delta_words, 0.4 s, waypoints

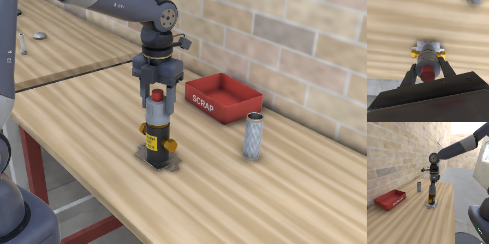R -49 511 992, 0 100 2, 87 1 -49, 56. Base. Camera 1509, 1 49 87, 100 -2 0

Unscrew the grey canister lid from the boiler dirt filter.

R right 0 ccw 55 close 10
